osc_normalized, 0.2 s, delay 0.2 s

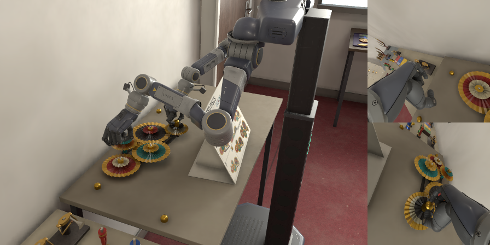R 419 54 864, 0 0 -100, 35 94 0, 11, tips 17 29 106, 18 65 107, 7 44 63, -10 41 57, -22 41 52. L 444 481 1003, -1 0 -100, -54 -84 1, 19, tips 16 -23 107, 17 -71 108, 6 -43 74, -10 -40 66, -21 -39 59. Base. Camera -201 1402 1735, 34 -79 -50, -92 -40 0

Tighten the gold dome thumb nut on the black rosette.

[-0.001, 0.002, 0.001, 0.001, 0.002, -0.006, 1.00, 0.000, 0.000, 0.000, 0.000, 0.000, 0.000, 0.000, 0.000, 0.000, 0.000, 0.011, -0.004, 0.000, 0.000, 0.000, 0.000, 0.000, 0.000, 0.000, 0.000, 0.000, 0.60, 0.000, 0.000, 0.000, 0.000, 0.000, 0.000, 0.000, 0.000, 0.000, 0.000, 0.000, 0.000, 0.000, 0.000, 0.000, 0.000, 0.000, 0.000]
